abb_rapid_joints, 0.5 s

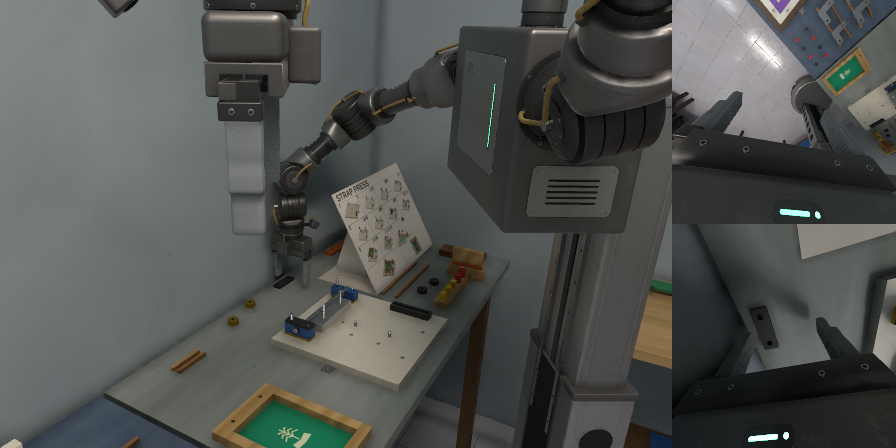R joints 60 51 -104 68 -48 -4 51, 464 -493 34, 0 0 -100, -84 54 0, 85. L joints -15 139 16 104 -69 44 127, 427 477 587, 0 0 -100, 0 -100 0, 110. Torso joints 929. Base. Camera 381 856 703, -3 -93 -36, -100 2 2
T_ROB_R: MoveAbsJ [60.1,50.5,-104.1,67.8,-48.5,-4.2,50.8], vmax, fine, tool0;
T_ROB_R: g_MoveTo 85.3;
T_ROB_L: MoveAbsJ [-14.9,139.3,15.9,104.4,-69.4,43.7,126.6], vmax, fine, tool0;
T_ROB_L: g_MoveTo 110.0;
Set_torso [928.5];
Set_base [0.0,0.0,0.0];

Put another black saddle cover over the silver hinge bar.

T_ROB_R: MoveAbsJ [58.0,48.2,-104.3,63.0,-46.5,-2.8,49.2], vmax, fine, tool0;
T_ROB_L: MoveAbsJ [-14.9,139.3,15.9,104.3,-69.4,43.7,126.6], vmax, fine, tool0;
Set_base [0.1,0.0,0.0];
